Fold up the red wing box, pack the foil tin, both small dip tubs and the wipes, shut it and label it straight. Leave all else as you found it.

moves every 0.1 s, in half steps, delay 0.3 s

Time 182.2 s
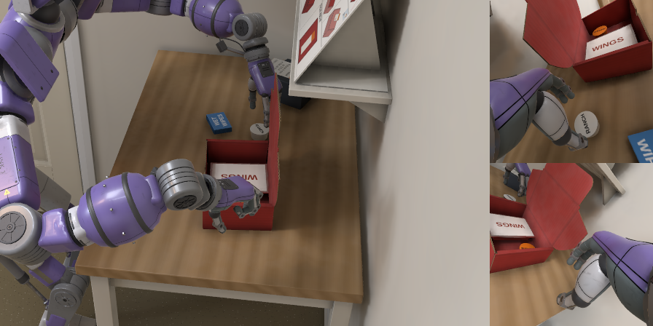C539 R504741502516598513576479562053t515513625i524581625m506581626r490541566e411723467 L519762622500600500451500587069t515495625i524410626m506411625r490460566e449713685

L500530500
L500530500
L500526500
L500514500
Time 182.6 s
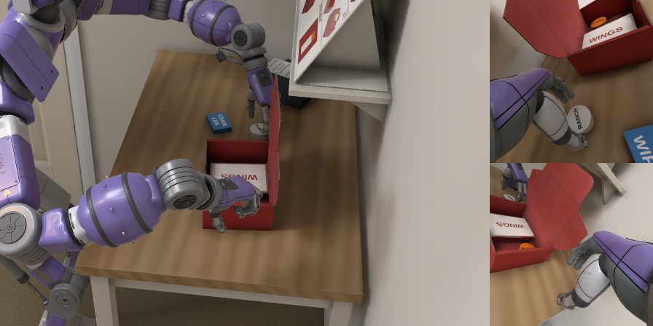C539 R504741502516598513576479562053t515513625i524581625m506581626r490541566e411723467 L519769622500600500449499586069t515495625i524410626m506411625r490460566e448715685

hold
hold
hold
Lt500495500i500504500m500506500
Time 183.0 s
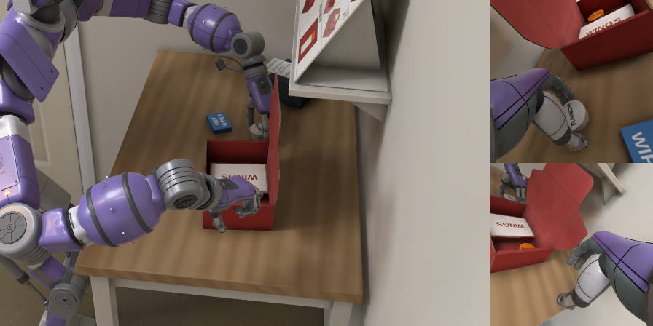C539 R504741502516598513576479562053t515513625i524581625m506581626r490541566e411723467 L519774622500600500449500586069t515495625i524410626m506411625r490460566e448717684

Lt500490500i500510500m500511500
Lt500489500i500511500m500512500
Lt500490500i500511500m500512500
Lt500491500i500511500m500505500
Lt500501500i500506500m500499500
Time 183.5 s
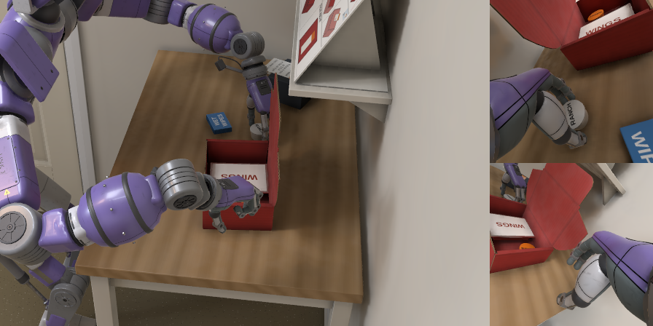C539 R504741502516598513576479562053t515513625i524581625m506581626r490541566e411723467 L519774622500600500449500586055t515488625i524418626m506419625r490460566e448717684

Lt500500499i500501499m500502499
Lt501494499i500502499m500504499r500500499
Lt501488498i500504499m500506499r500500497
Lt501488499m500506499
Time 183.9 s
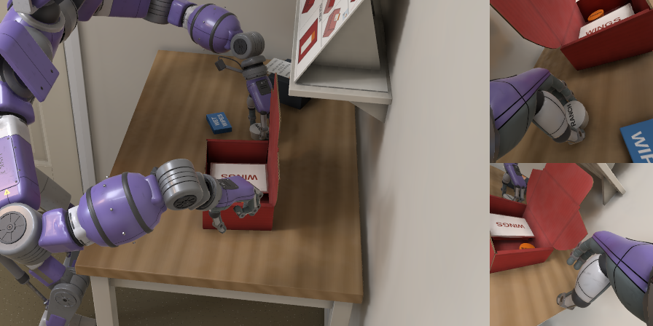C539 R504741502516598513576479562053t515513625i524581625m506581626r490541566e411723467 L519774622500600500449500586044t515485625i524426626m506424625r490460566e448717684

Lt501488498i499506499m500507498r500500497
Lr500500497
Li499506499r500500497
Lr500500497
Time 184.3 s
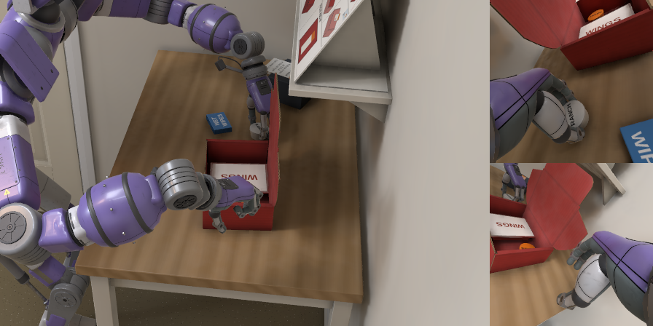C539 R504741502516598513576479562053t515513625i524581625m506581626r490541566e411723467 L519774622500600500449500586041t515482624i524427625m506426625r490460564e448717684

hold
L500490500r500499497
L500472500
L500452500
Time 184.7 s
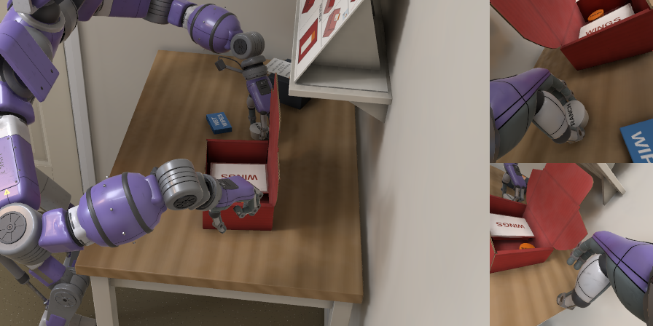C539 R504741502516598513576479562053t515513625i524581625m506581626r490541566e411723467 L519774622500600500449500586040t516482624i524427625m507427625r490460560e448717684

L500436500t500490499r500499499e505470510
L488430498e498466516
L468430494500502500500
R500498500 L449438487500506500500r500499499
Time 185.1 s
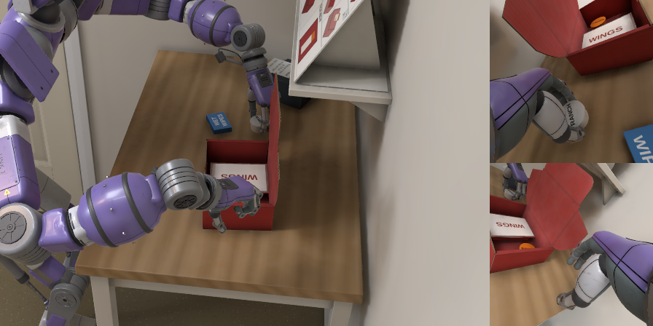C539 R504741502516598513576479562053t515513625i524581625m506581626r490541566e411723467 L519767622500600500449500586040t516482624i524427625m507427625r490459557e448715685

L437450474499508502500
L442464455499510502500
L467482434500508500500
L487494420500508500500
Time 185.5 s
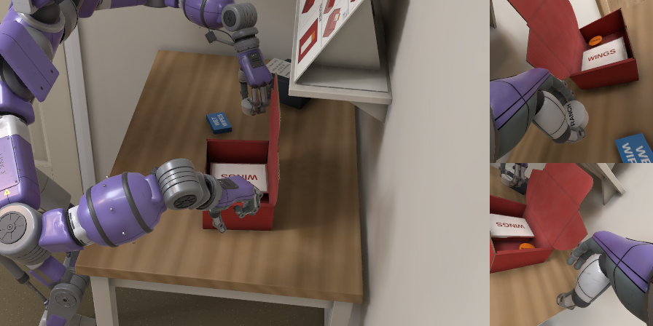C539 R504741502516598513576479562053t515513625i524581625m506581626r490541566e411723467 L511752620500600500452500588040t515482624i524427625m507427625r490457556e446709689

L496500415499508502500
L496500413499508502500e542540439
L496500415500508500500e532576420
L496500419500506500500e523586410
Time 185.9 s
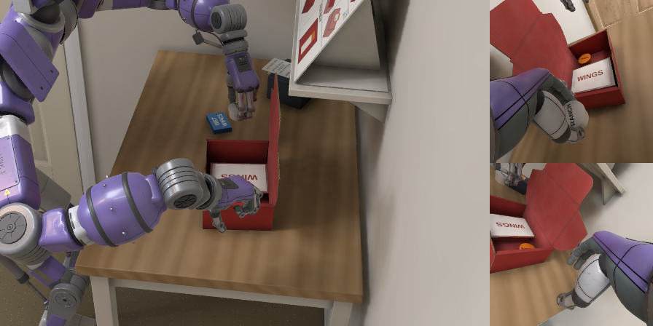C539 R504741502516598513576479562053t515513625i524581625m506581626r490541566e411723467 L505749605500600500458500591040t515482624i524427625m507427625r490457556e450709686

L498500420498506499500e521566410
L497500418500506500500e522544414
L497500418501506498500e521528416
L501504423501506498500e516520425
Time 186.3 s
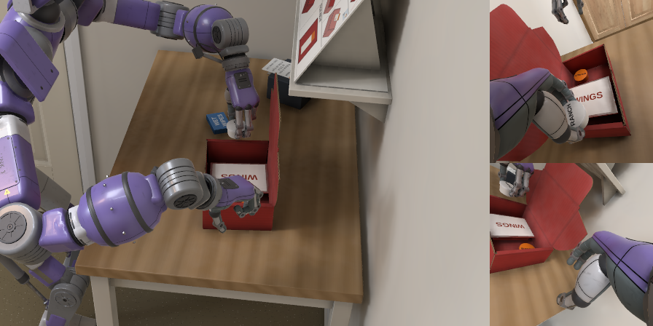C539 R504741502516598513576479562053t515513625i524581625m506581626r490541566e411723467 L504749586499600500463500593040t515482624i524427625m507427625r490457556e458722670

L513512438500506500500
L522520459
L528524483498502499500
L522518498
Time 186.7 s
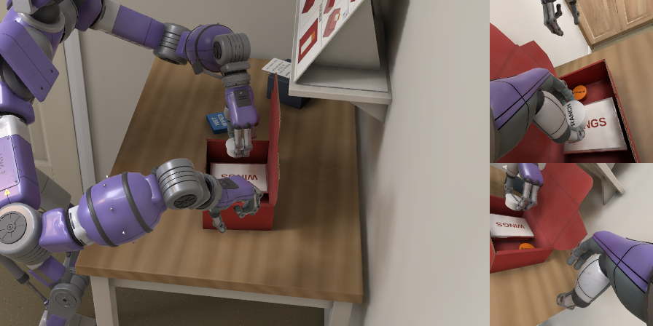C539 R504741502516598513576479562053t515513625i524581625m506581626r490541566e411723467 L504749569499600500467499594040t515482624i524427625m507427625r490457556e462730651

R500500500 L510510502
hold
hold
hold
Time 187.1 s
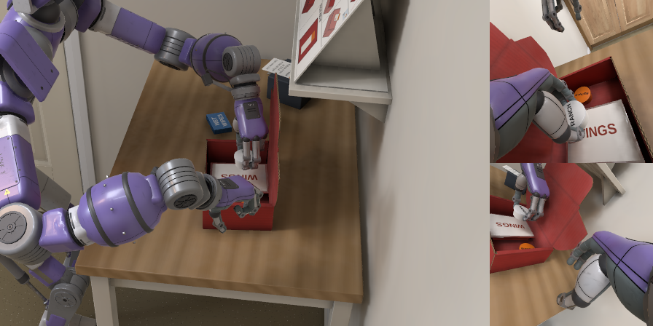C539 R504741502516598513576479562053t515513625i524581625m506581626r490541566e411723467 L509754565499600500468500595040t515482624i524427625m507427625r490457556e464730645

L507512498
L514524497
L512532496
L507536498501500498500
L502532501
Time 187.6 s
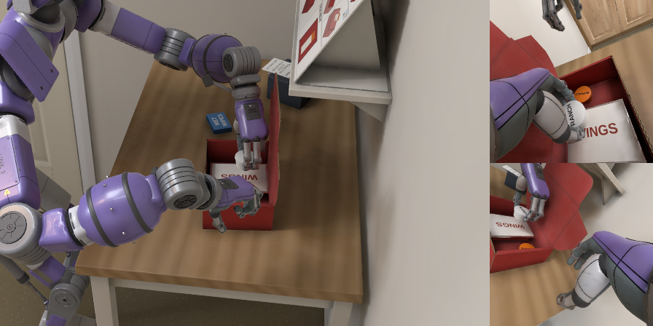C539 R504741502516598513576479562053t515513625i524581625m506581626r490541566e411723467 L510755565499600500468500595040t515482624i524427625m507427625r490457556e463730645

L502524501
L502518501
L500518500
L498512499
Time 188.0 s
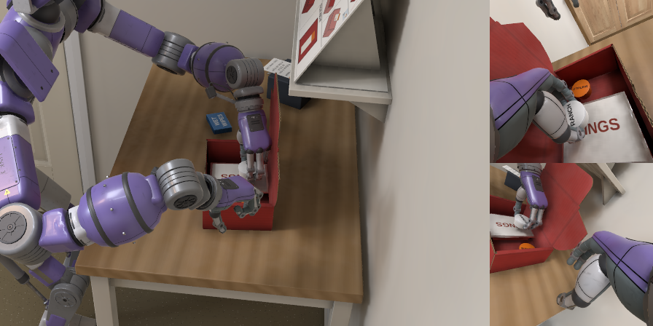C539 R504741502516598513576479562053t515513625i524581625m506581626r490541566e411723467 L512762565500600500468500595040t515482624i524427625m507427625r490457556e462733644

hold
hold
hold
Lt500494500i500503500m500503500
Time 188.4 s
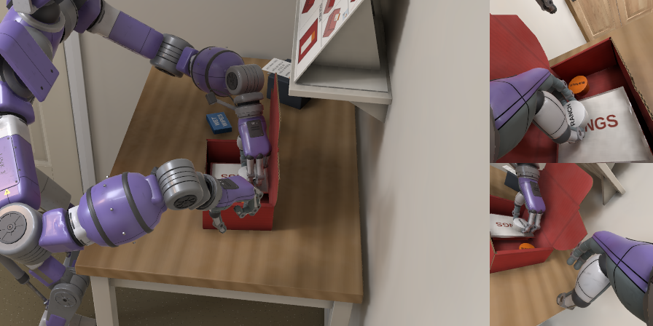C539 R504741502516598513576479562053t515513625i524581625m506581626r490541566e411723467 L512766565500600500468500595040t515482624i524427625m507427625r490457556e461734644

Lt500499500i500501500m500501500
Lt500501500i500499500m500499500
Lt500501500i500498500m500498500
Lt500501500i500498500m500498500
Lt500502500i500497500m500497500
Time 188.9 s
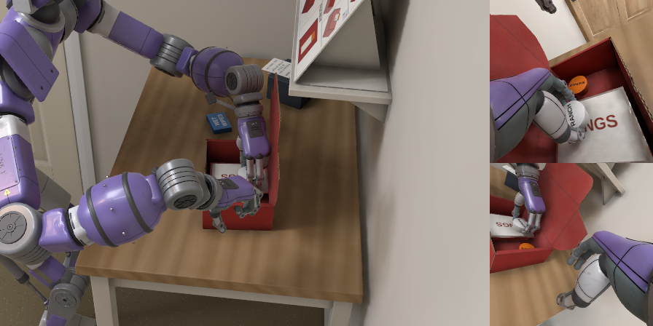C539 R504741502516598513576479562053t515513625i524581625m506581626r490541566e411723467 L512766565500600500468500595042t515484625i524427625m507426625r490457556e461734644

Lt500508500i500491500m500491500r500501504
Lt500512500i500486500m500487500r500501505
Lt500516500i500483500m500484500r500501505
Lt500517500i500483500m500483500r500501505
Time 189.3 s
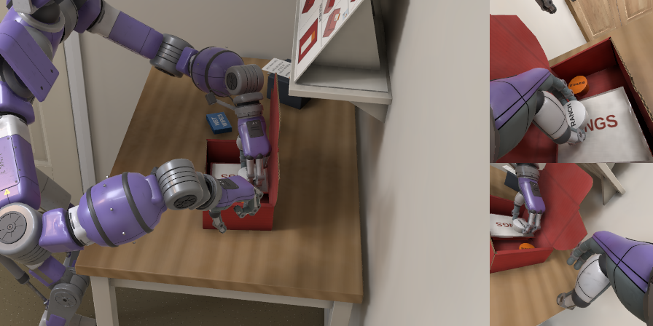C539 R504741502516598513576479562053t515513625i524581625m506581626r490541566e411723467 L512766565500600500468500595048t515486625i524423625m507422625r490457556e461734644

Lm500488500r500501505
Li500495500r500501504
hold
hold
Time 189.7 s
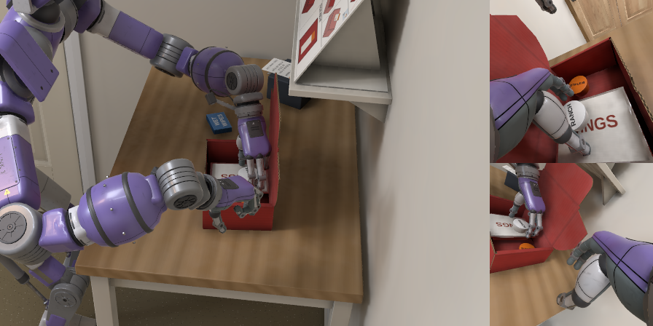C539 R504741502516598513576479562053t515513625i524581625m506581626r490541566e411723467 L512766565500600500468500595090t515507625i524401626m507402626r490459563e461734644

hold
L500498500
hold
hold
L498490499
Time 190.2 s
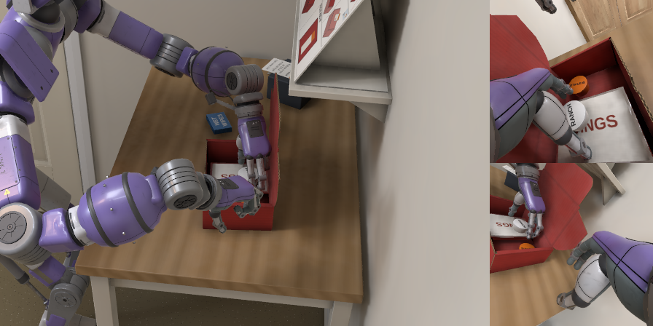C539 R504741502516598513576479562053t515513625i524581625m506581626r490541566e411723467 L512766565500600500468500595095t515509624i524399626m507399626r490460566e461734644

L494474500
L486460503
L476452508
L470450523
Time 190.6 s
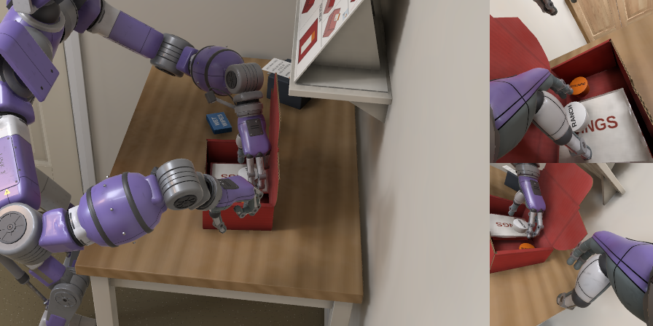C539 R504741502516598513576479562053t515513625i524581625m506581626r490541566e411723467 L511764565500600500468500595095t515509624i524399626m507399626r490460566e461734644

L467454543
L468468567
L476486585
L482498594
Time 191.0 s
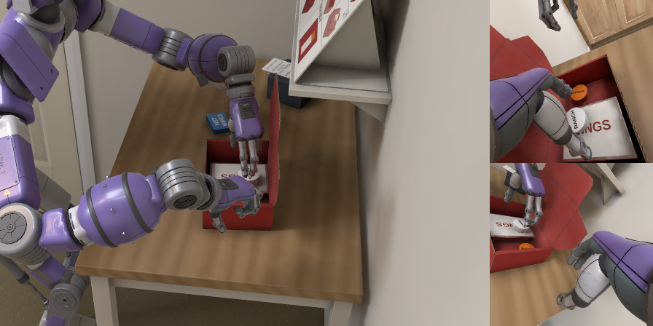C539 R504741502516598514576479562053t515513625i524581625m506581626r490541566e411723467 L506753569500600500468500595095t515509624i524399626m507399626r490460566e462732648

L483500596
L483500596
L484504594
L484508592
